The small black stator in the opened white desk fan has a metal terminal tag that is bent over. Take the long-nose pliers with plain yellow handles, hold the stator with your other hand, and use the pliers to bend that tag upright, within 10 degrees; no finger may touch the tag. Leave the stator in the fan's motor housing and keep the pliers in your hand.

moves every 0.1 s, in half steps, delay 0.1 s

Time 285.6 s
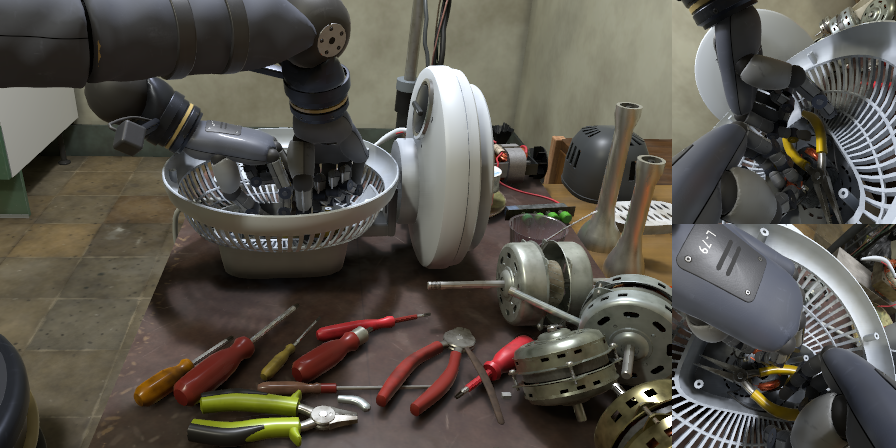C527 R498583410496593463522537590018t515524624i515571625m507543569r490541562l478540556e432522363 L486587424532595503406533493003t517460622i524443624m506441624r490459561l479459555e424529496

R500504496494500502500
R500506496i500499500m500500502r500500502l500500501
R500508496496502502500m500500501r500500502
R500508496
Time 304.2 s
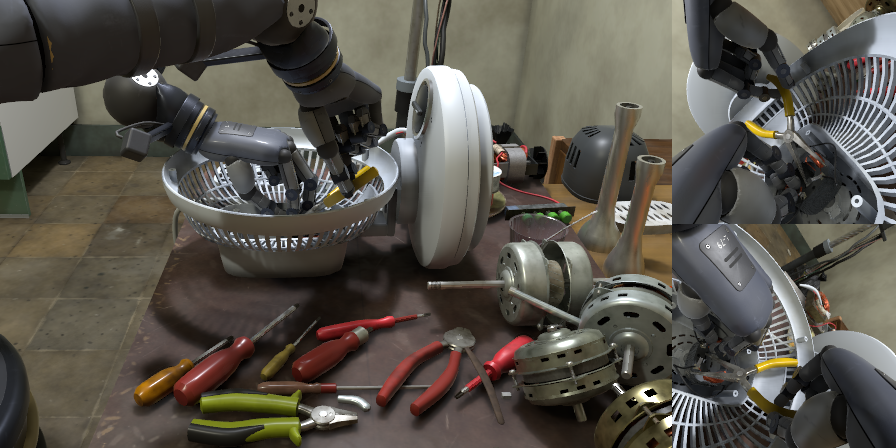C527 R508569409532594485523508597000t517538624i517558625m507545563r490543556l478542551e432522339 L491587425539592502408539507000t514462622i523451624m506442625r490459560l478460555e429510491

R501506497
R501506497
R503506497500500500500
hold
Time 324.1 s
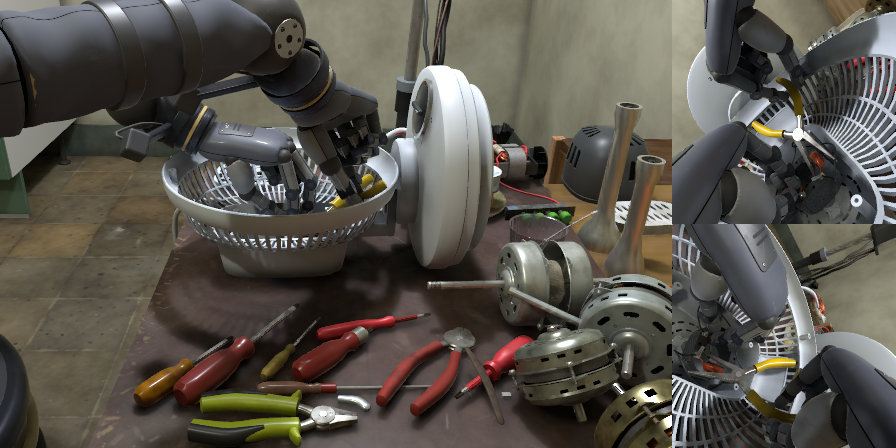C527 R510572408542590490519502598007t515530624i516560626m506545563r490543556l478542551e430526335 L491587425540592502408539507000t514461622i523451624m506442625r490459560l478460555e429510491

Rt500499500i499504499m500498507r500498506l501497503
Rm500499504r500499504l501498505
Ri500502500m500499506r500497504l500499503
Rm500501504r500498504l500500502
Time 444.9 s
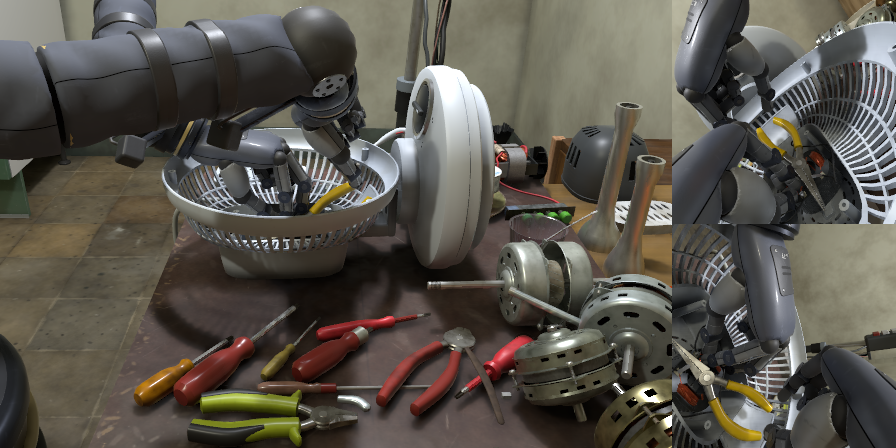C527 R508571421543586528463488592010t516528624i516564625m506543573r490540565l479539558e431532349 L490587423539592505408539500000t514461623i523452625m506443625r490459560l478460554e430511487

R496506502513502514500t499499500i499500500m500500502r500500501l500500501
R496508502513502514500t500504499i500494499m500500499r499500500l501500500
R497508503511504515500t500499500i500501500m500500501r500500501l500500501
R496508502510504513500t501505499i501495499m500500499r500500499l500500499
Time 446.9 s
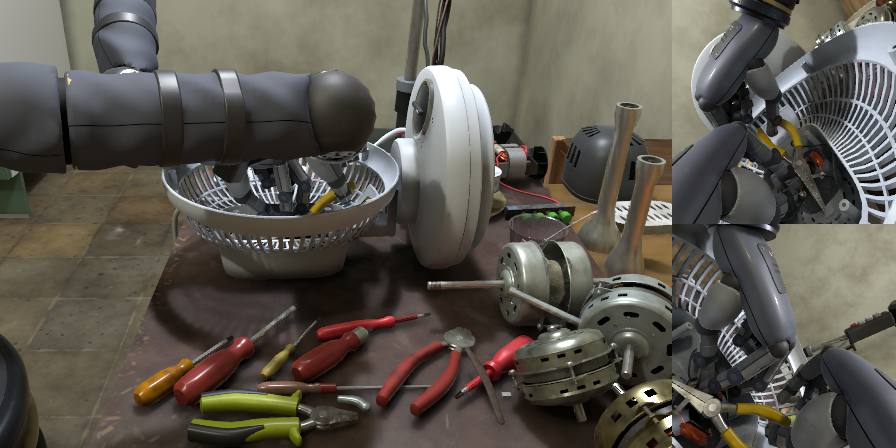C527 R506577425528586542472465589010t515529624i515564625m506543574r490540566l478539560e430534358 L490587423539592505408539500000t514461623i523452625m506443625r490459560l478460554e430511487

Rt500505500i500495500
R502502499
Rt500505500i500495500
Rt500505500i501494500
Rt500499500i501495500
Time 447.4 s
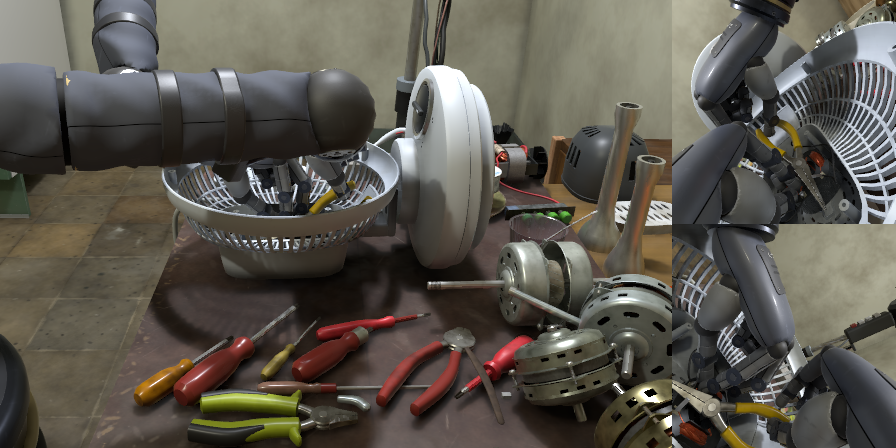C527 R506576424528586542472465589002t515534624i516559626m506543574r490540566l478539560e430534357 L490587423539592505408539500000t514461623i523452624m506443625r490459560l478460554e430511487

Ri501494500
Rt500503499i500497499
Rt501508498i501494497m500500498r500500498l501500498
Rm500500497r500500497
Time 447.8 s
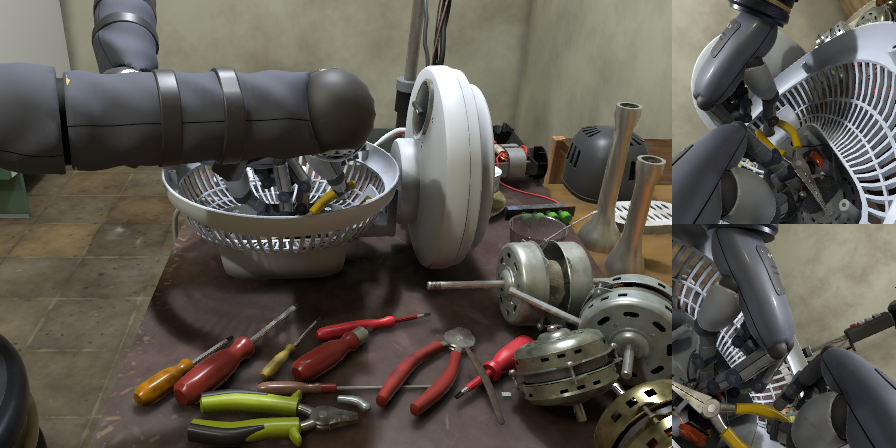C527 R506576425528586542472465589000t515534624i516556626m506543574r490540566l478539559e430534357 L490587423539592505408539500000t514461623i523452624m506443625r490459560l478460554e430511487

Ri501494498m500500497l501500497
Rm500500497r500500497
Rt500504499m500500497r500500497l500500497
Rm500500497
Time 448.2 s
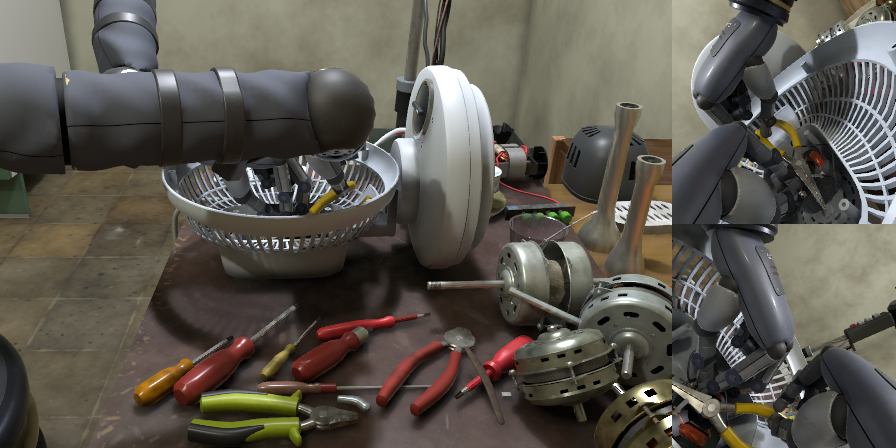C527 R506576424528586542472465589000t515537624i516553625m506543570r490540562l479539556e430534357 L490587423539592505408539500000t514460623i523452624m506443625r490459560l478460554e430511487

hold
Rm500500498r500501498l500501499
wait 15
Rt500503499i500498499
Rt500501500i500499500
Rt500499500i500501500
Rt500497500i500502500
Rt500496500i500504500
Rt500495500i499507500m500500501r500500501
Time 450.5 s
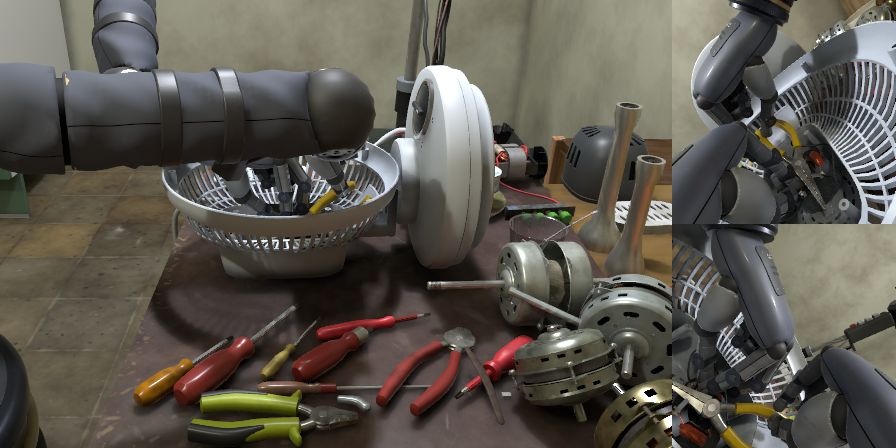C527 R506576424528586542472465589000t515535624i516555625m506544567r490541559l478540554e430534357 L490587423539592505408539500000t514460622i523452624m506443625r490459560l478460554e430511487

Rt500496500i499508500m500500502r500500502l500500502
Ri499507500m500501504r500500503
Rt500499501i499503501r500500503
Rm500500502r499500503l500500502
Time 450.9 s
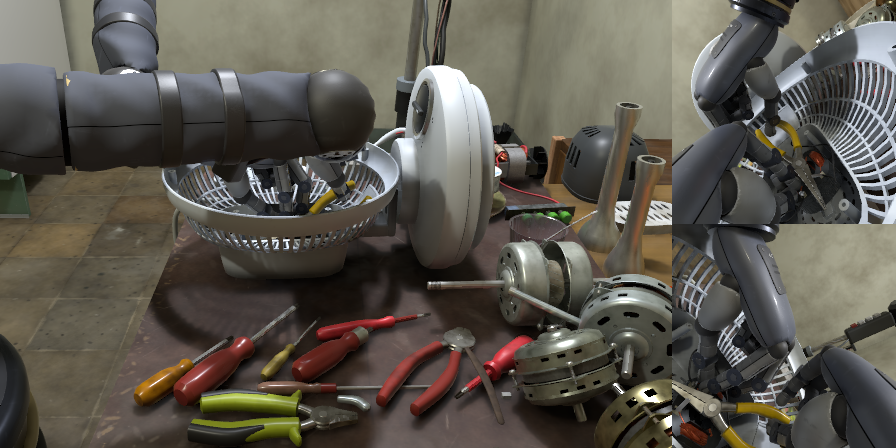C527 R506576425528586542472465589008t515531624i516563625m506544570r490541562l478540556e430534357 L490587423539592505408539500000t514460623i523452624m506443625r490459560l478460554e430511487

Rm500500502r500500502
R504504500m500500502r500500502l500500502
R505506502m500500502r500500502
R503508503m500500502
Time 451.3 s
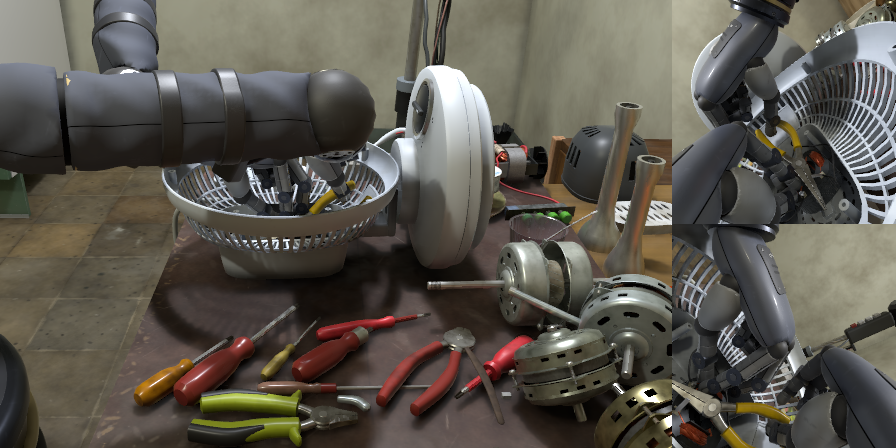C527 R506577425528586542472465589008t515531625i515563626m507544572r490541564l478540558e430534358 L490587423539592505408539500000t514460623i523452624m506443625r490459560l478460554e430511487

Rr500499501l501500501
hold
Rl501499501
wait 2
Rt500506500i501494500
hold
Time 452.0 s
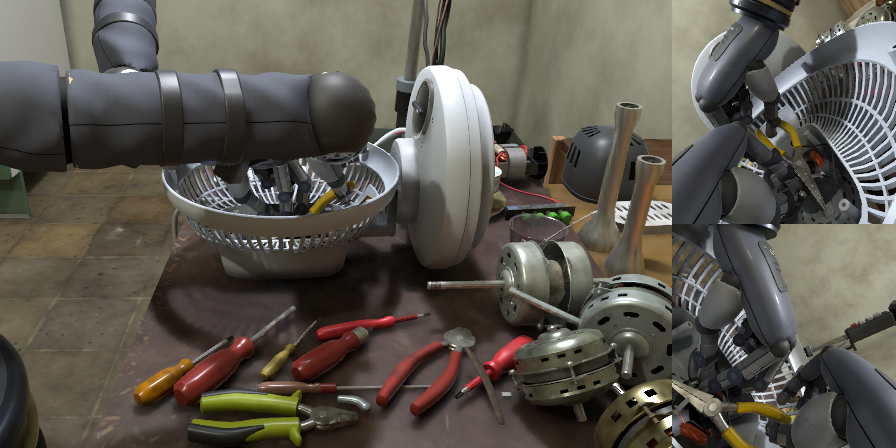C527 R506577425528586542472465589008t515531625i515563626m507544574r490540566l479539559e430534359 L490587423539592505408539500000t514460623i523452624m506443625r490459560l478460554e430511487

Rt500506500i501494500
Rt500499500i500495500
Rt501506498i501494498
Rt501508497i501493497m500500497r500500497l500500498
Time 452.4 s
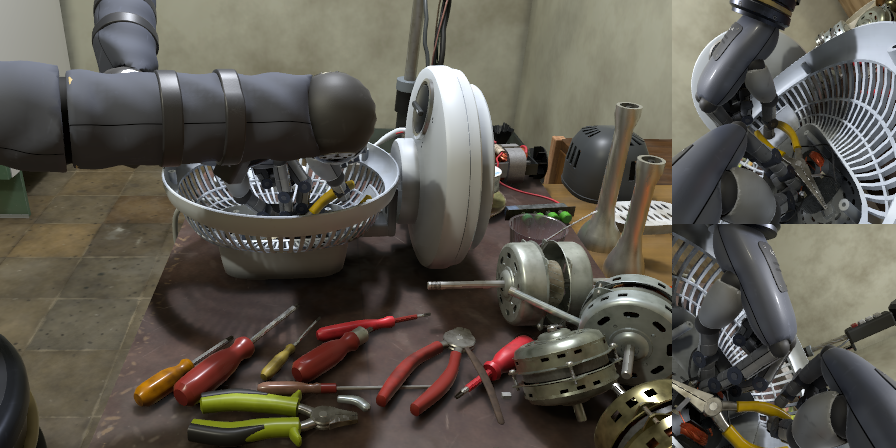C527 R506577425528586542472465589003t515534625i516558627m507544574r490540566l479539559e430534359 L490587423539592505408539500000t514460623i523452624m506443625r490459560l478460554e430511487

R504506500t501511497i501493497
Rm500500497r500500497l500500497
R503504501t500508498i501492498m500500497r500500497
Rm500500497l501501498
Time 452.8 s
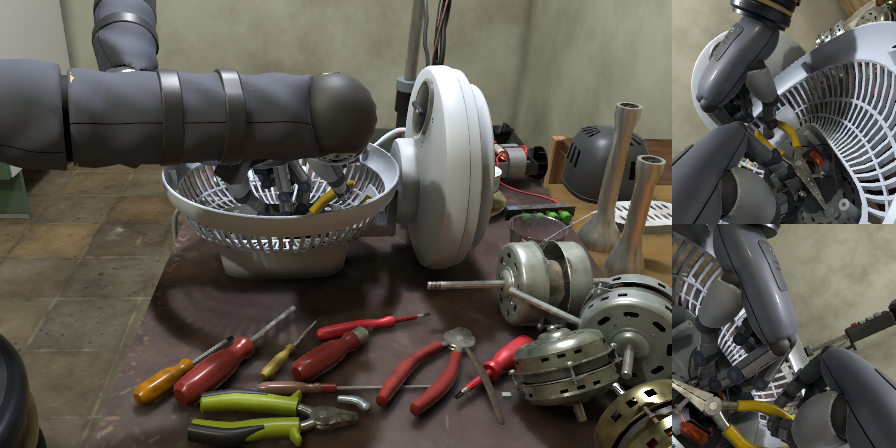C527 R506577425528586542472465589001t515536625i516558626m507544571r490540563l479539557e430533359 L490587423539592505408539500000t514460623i523452624m506443625r490459560l478460554e430511487

hold
Rt501508498m500500497r500501498l500501498
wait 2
Rr499501499l500500499
hold
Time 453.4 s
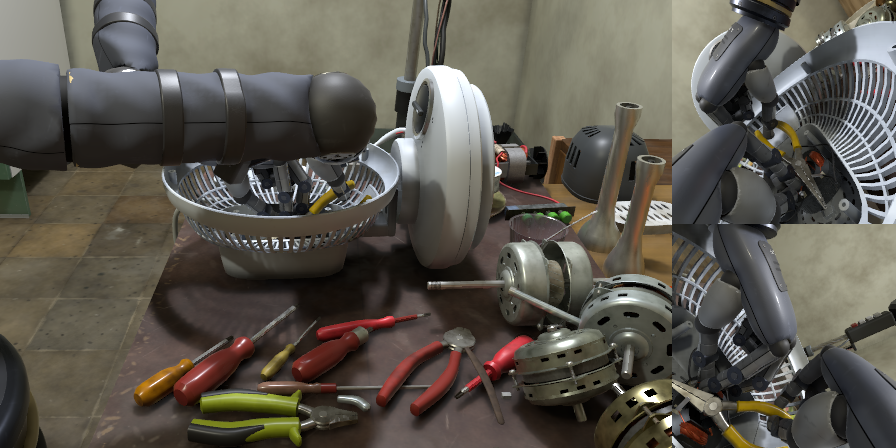C527 R506577425528586542472465589000t515536625i516557626m507544567r490541559l478540554e430533359 L490587423539592505408539500000t514460623i523452624m506443625r490459560l478460554e430511487

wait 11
Rt501510497i502490497
Rt501517494i503483493
Rt503525490i505476489m500500499r500501499
Ri504476489m500500498r500501498l500501498
Rm500500497
Rr500501498
hold
hold
hold
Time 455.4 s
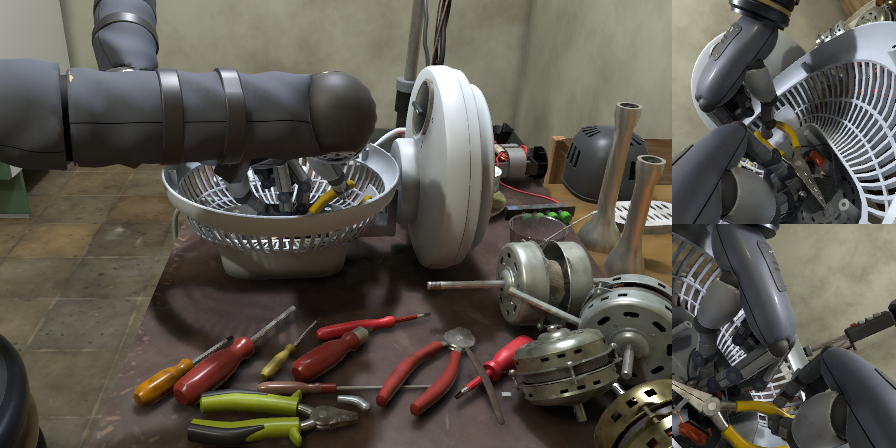C527 R506577425528586542472465589000t515537624i516557626m507545563r490543556l478541551e430533359 L490587423539592505408539500000t514460623i523452624m506443625r490459560l478460554e430511487

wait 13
Rt504523491i503476489m500501499r500501499l500500499
hold
hold
hold
R504504500497502499500
R504502500495506498500
R506502498497508497500t504522491i504477490
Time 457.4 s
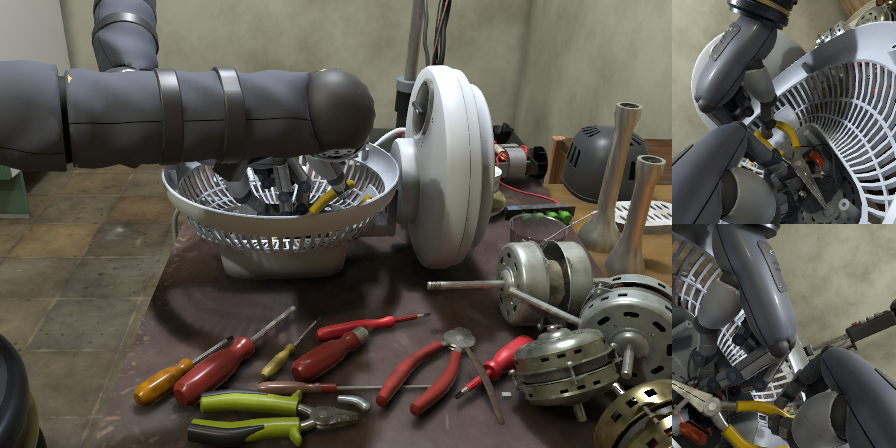C527 R506577425529587540473468591000t515537624i516557626m507545563r490543556l478541551e430535357 L490587423539592505408539500000t514460623i523452625m506443625r490459560l478460554e430511487

R506502498498506496500
R507506495501506497500t501514494i503484493
R508508494504506498500t500508497i501490496m500499501r500499501l501500501
R510506493506506498500t498494502i498504501m500499505r500498504l501499504
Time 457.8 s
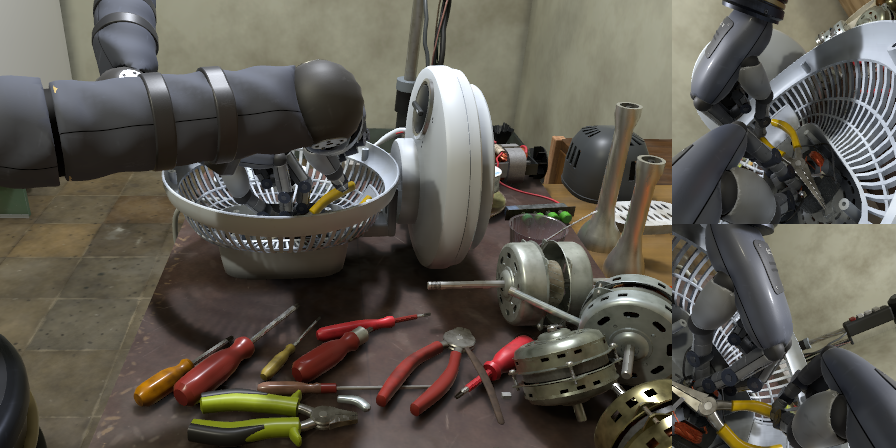C527 R507576424533586539476468592000t516543622i517553625m507545563r490543556l478541551e429537352 L490587423539592506408539500000t514460622i523452625m506442625r490459560l478460554e430511487

R509504496503506497500t499499502m499498512r500497510l501498509
R507504497501506497500
R506502498497508497500t500503500
R504502500494508496500t501505498i501492498m500501501r500500501l501500501e500498478
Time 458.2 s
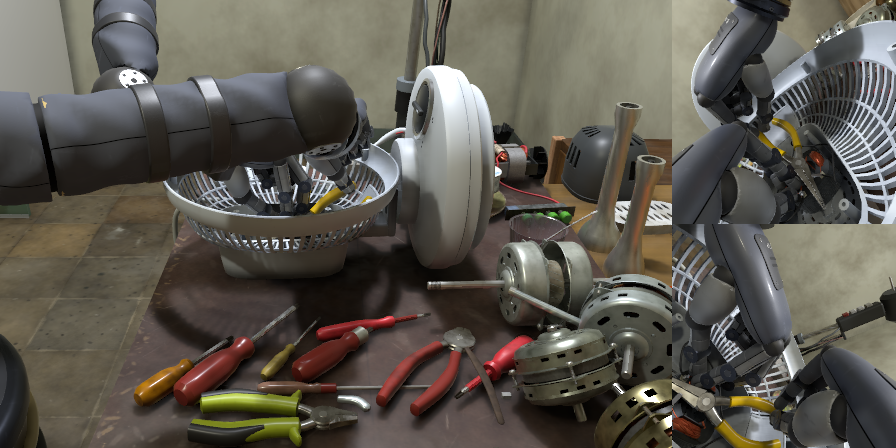C527 R508575423537585538480468592000t515542624i516557626m506543574r490540566l478539559e428539348 L490587423539592505408539500000t514460622i523452625m506443625r490459560l478460554e430511487

R504502500496504495500m500500498r500500498l501500498
Rt501504498i502491497m500500497r500500497
Rm500500497l500500498
Rt501506498i502492497m500500497r500501498l500500498
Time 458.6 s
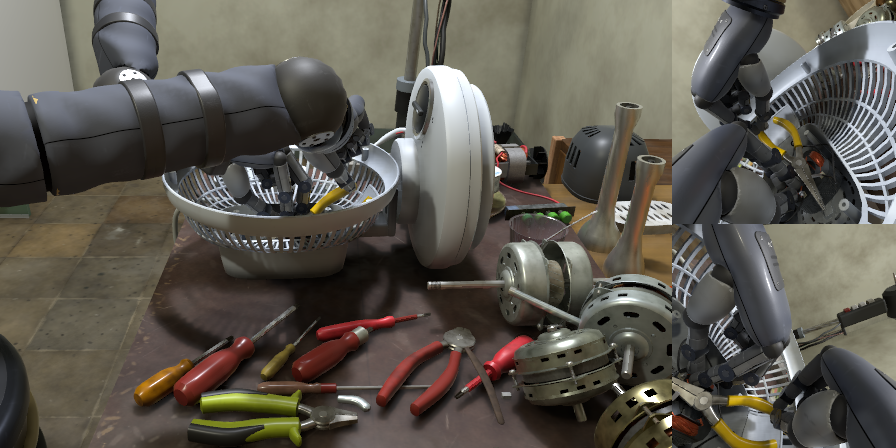C527 R508575423540584535481470593000t515543623i517554625m506543571r490540563l479539557e428539346 L490587423539592505408539500000t514460622i523452625m506443625r490459560l478460554e430511487

R503504501t500502499i500497499m500500497r500501498l500500498
Rr500501498l500501498
hold
Ri500496499
hold
R502504499t501500500i500499500
R502502499t500494501i499505500m500500502r500500502l501499502
R502502499498498501500t500489501i499509500m500501504r500499505l501498503
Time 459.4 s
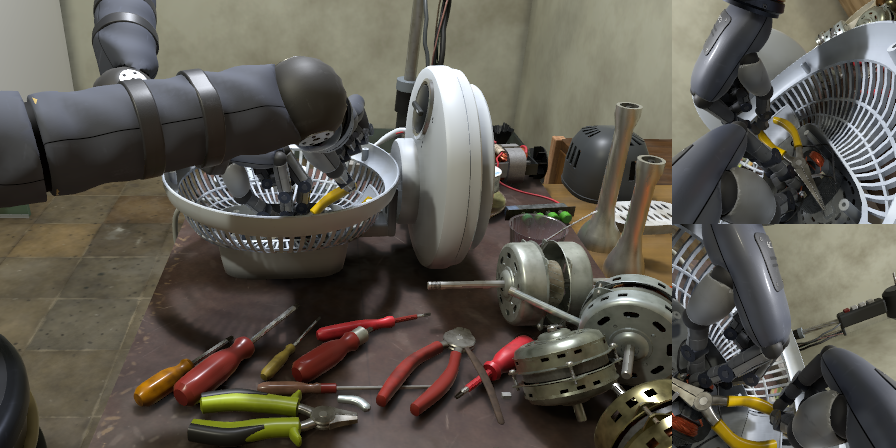C527 R508574423540585535481470593000t515540624i516554625m506543569r490541561l479540555e428539346 L490587423539592505408539500000t514460622i523452625m506443625r490459560l478460554e430511487

R499500498t500489501i499510500
R498500501496494502500t500493500m500500502r500499503l500500502
R496502500493490503500m500500502
R494504502491488504500l500500501
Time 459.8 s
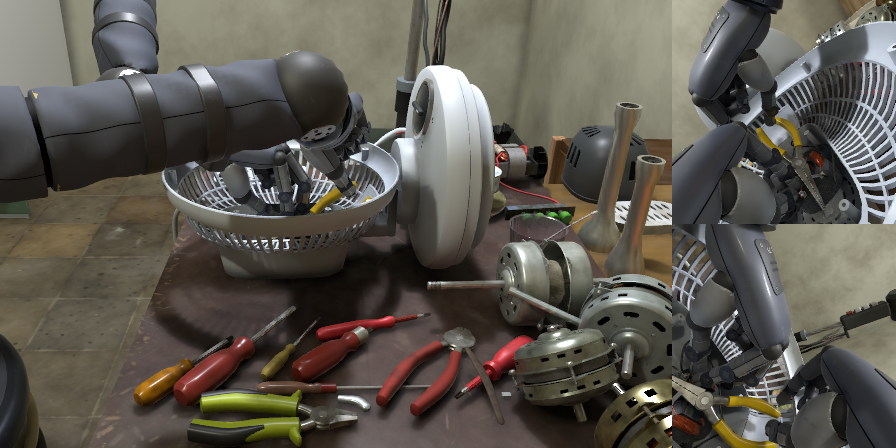C527 R507574423538586534477473593009t515530624i516563625m506544573r490540566l479539559e429537347 L490587423539592505408539500000t514460622i523452625m506443625r490459560l478460554e430511487

R494506502491488504500m500500501l500500501
R495504504493488503500
R494504502493488503500
R494506502491488504500
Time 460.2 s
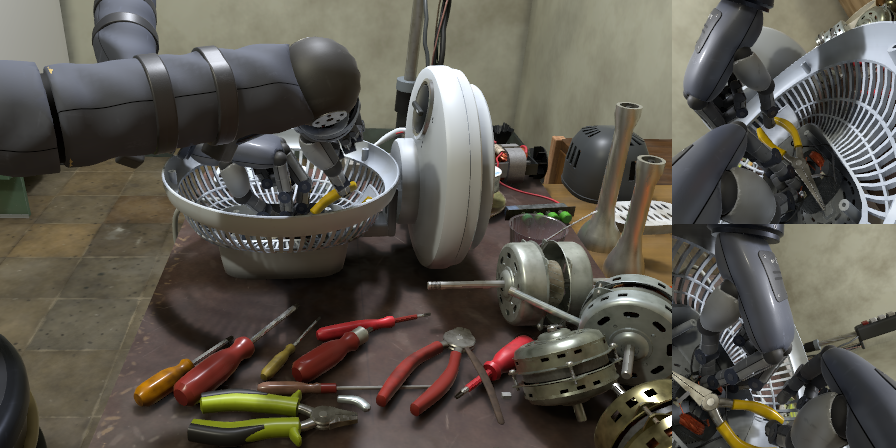C527 R505574423533589533469478592009t515530624i515564625m506544574r490540566l479539559e430534352 L490587423539592505408539500000t514460622i523452625m506443625r490459560l478460554e430511487

R496504502491490504500
R497506503494492502500
R501508502496494502500
R503510503
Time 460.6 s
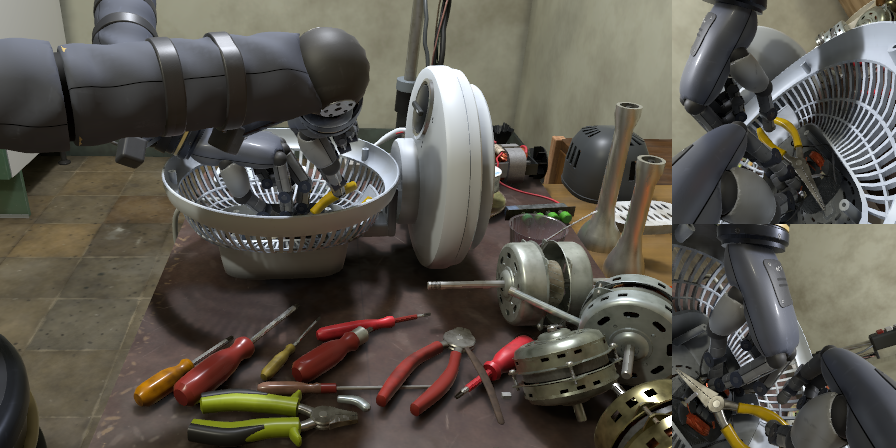C527 R504575424530591530463481591009t515530624i515564625m506544574r490540566l479539559e431531356 L490587423539592505408539500000t514460622i523452625m506443625r490459560l478460554e430511487

R506510504
R505512502
R503512503
R505512502
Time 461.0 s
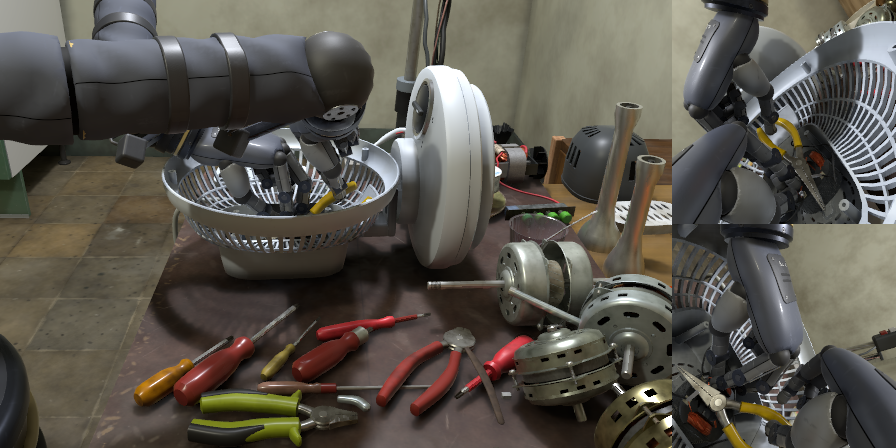C527 R504577424529591530463482591009t515530624i515564625m506544574r490540566l479539559e431530359 L490587423539592505408539500000t514460622i523452625m506443625r490459560l478460554e430511487

R505512502
R505510502
hold
hold
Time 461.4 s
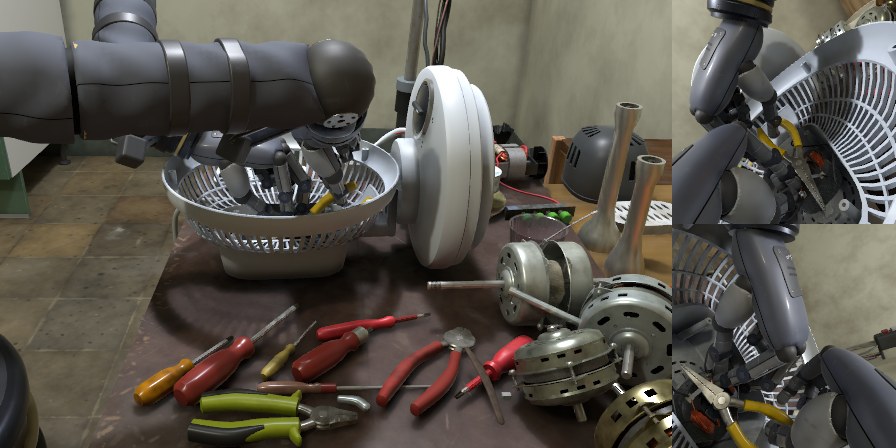C527 R505578425529591530463482591009t515530624i515564625m506544574r490540566l479539559e431530361 L490587423539592505408539500000t514460622i523452625m506443625r490459560l478460554e430511487

R503504501
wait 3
Rt500505500i500496500
hold
Ri500496500
Rt500505500i501495500
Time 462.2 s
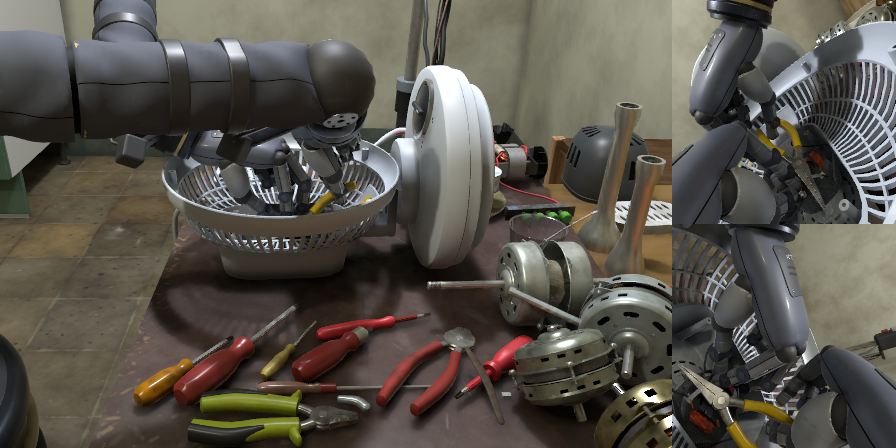C527 R505578425529591530463482591004t515533624i516561625m506544574r490540566l479539559e431530361 L490587423539592505408539500000t514460622i523452624m506443625r490459560l478460554e430511487

Rt500499500
Rt500501500i500498500
Rt500505498i500496498m500499499r500500499l500500499
Rt500507498i500495498m500500497r500500497l500500497
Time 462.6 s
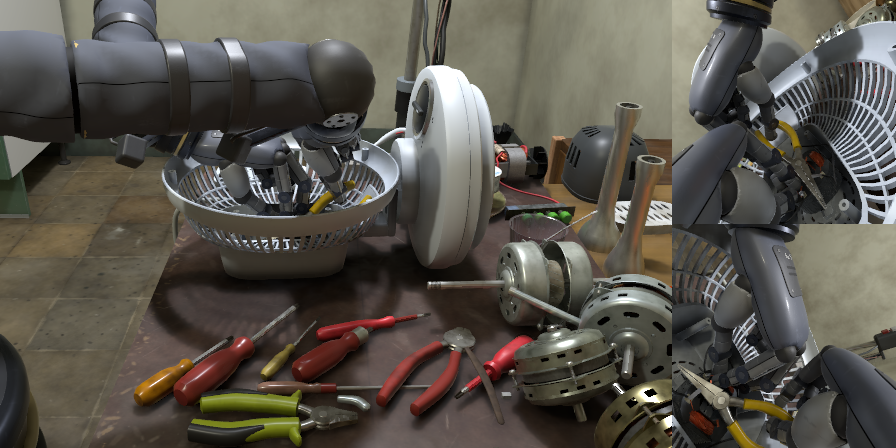C527 R505578425529591530463482591003t515533625i516559626m506544574r490540566l479539559e431530361 L490587423539592505408539500000t514460622i523452624m506443625r490459560l478460554e430511487

Rt500508498i501495498l501500497
Rm500500497r500500497
Ri501495499m500500497r500500497l501501498
Rm500500497
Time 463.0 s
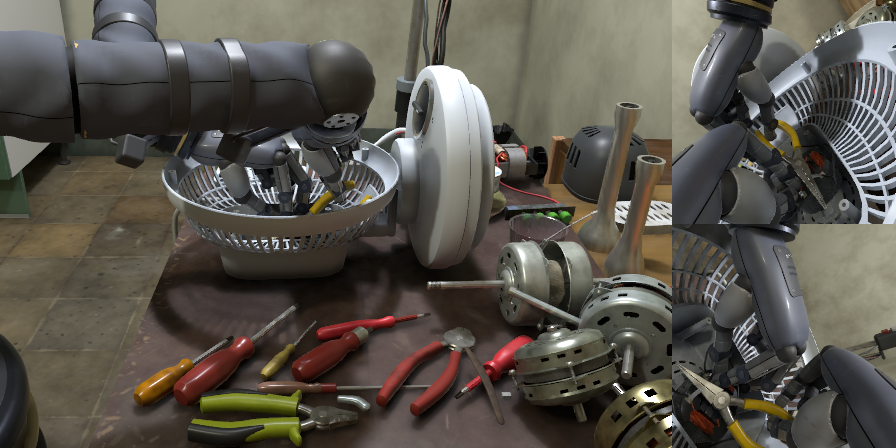C527 R505578425529591530463482591001t515535624i516558625m506544571r490540563l479539556e431530361 L490587423539592505408539500000t514460622i523452624m506443625r490459560l478460554e430511487

Ri501494498m500500497r500501498l500501498
hold
hold
Rt501506498m500500498r499501499
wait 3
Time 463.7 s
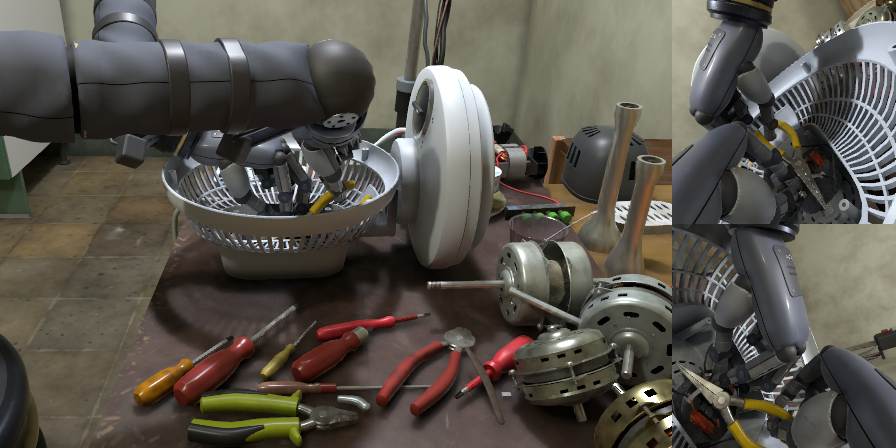C527 R505578425529591530463482591001t515535624i516558625m506544566r490541560l479540554e431530361 L490587423539592505408539500000t514460622i523452624m506443625r490459560l478460554e430511487

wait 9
Rt502508498i501493498
Rt502513496i502488496r500501499l500501499
R504504498499502498500t502516495i502485495m500500499r500501498l500501498e504498483
R503502497500504496500m500501498r500501497e503508466
R500502496500504496500l500500498e498514460
R499500498502504495500i503485494m500501498r500501498
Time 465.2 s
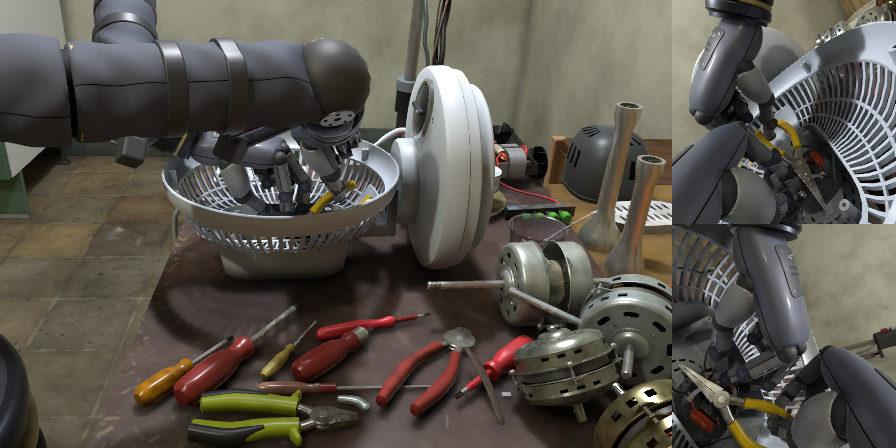C527 R505578424532590529465483592000t515537624i516558625m506545564r490542557l478541552e431531356 L490587423539592505408539500000t514460622i523452625m506443625r490459560l478460554e430511487

R499500498502504495500
R501500497501504493500
R501504497499504494500t500508497i501491497
R501504497501504493500t500508497i501490496
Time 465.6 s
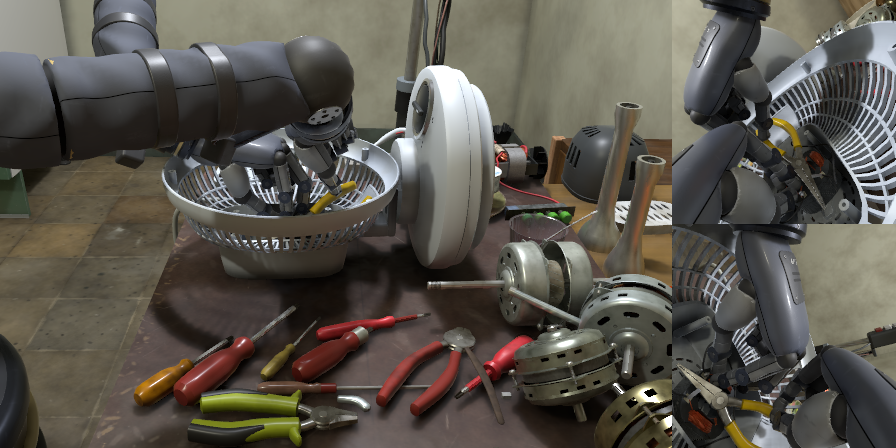C527 R504576424538588529466484593000t516542622i517553624m506545563r490543556l478541551e430534349 L490587423539592505408539500000t514460622i523452625m506443625r490459560l478460554e430511487

R501502497502504495500t499497502i498506502m500498511r500497510l501498508
R501500497502502495500t500499502
Rt500500501
Rt500499500i500499500
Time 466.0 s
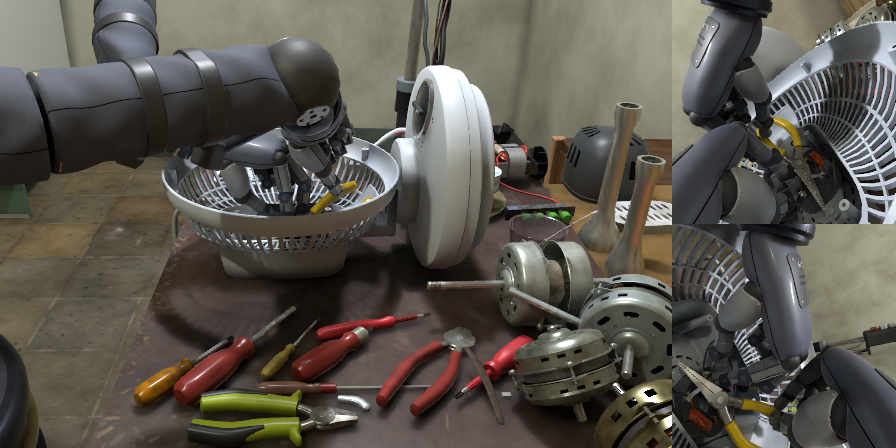C527 R504576423542586529467484593000t515541624i516558626m506543574r490540566l479539559e430535345 L490587423539592505408539500000t514460622i523452625m506443625r490459560l478460554e430511487

Rt500506498i501491498m500500499r500501499l500500499
Rt500502500i501494500m500500501r500501500l500500501
hold
Rt500500501i501497500m500500501r500500501l500500501
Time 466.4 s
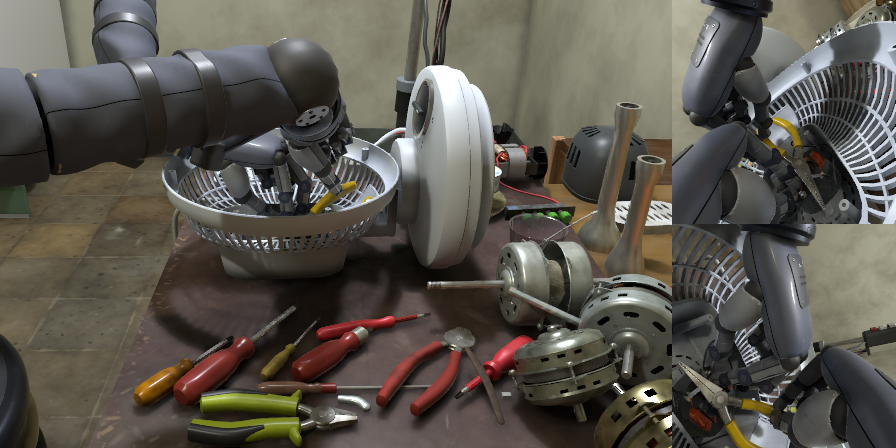C527 R504576423542586529467484593000t515542624i516554626m506543574r490541566l479539560e430535345 L490587423539592505408539500000t514460622i523452625m506443625r490459560l478460554e430511487

Rt500499500i500499500
Rt500494500i499504500
Rt500490500i499509500
Rt500490500i498513500
Ri499508499
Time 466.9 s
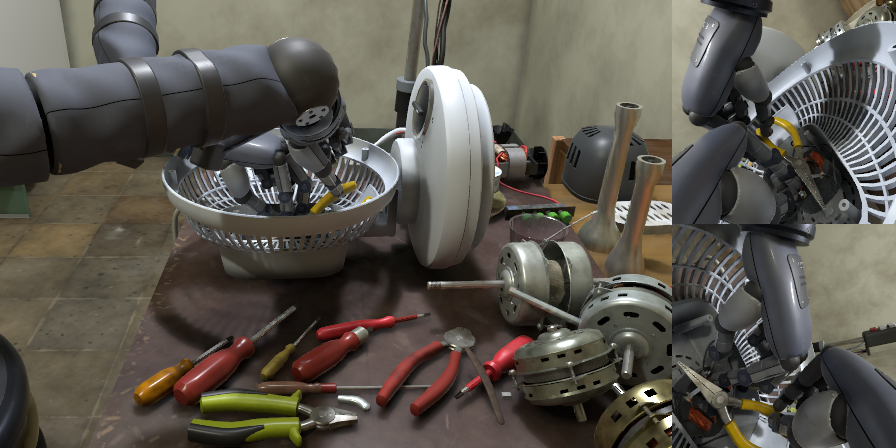C527 R504576423542586530467484593001t515535625i516559626m506543575r490540566l478539560e430535345 L490587423539592505408539500000t514460622i523452625m506443625r490459560l478460554e430511487

hold
hold
hold
Rt500499500
R503502501500498504500
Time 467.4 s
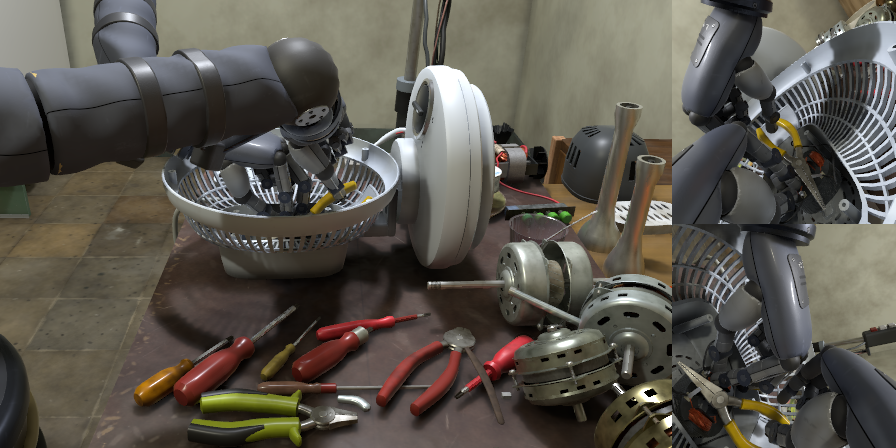C527 R504576423542586530467484593009t515530625i515564625m506543575r490540566l478539560e430535345 L490587423539592505408539500000t514460622i523452625m506443625r490459560l478460554e430511487

R504502500499496507500
R504502500498494510500
R504500500497494512500
R504500500497494512500
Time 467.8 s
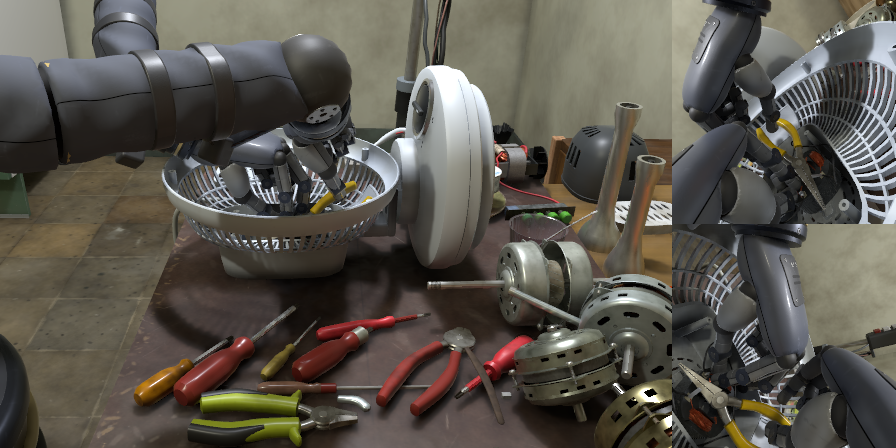C527 R504576423535589530465483592009t515529625i515564625m506543575r490540566l478539560e431532351 L490587423539592505408539500000t514460622i523452625m506443625r490459560l478460554e430511487

R504504500498494510500
R505506502499496507500
R505508502
R505510502
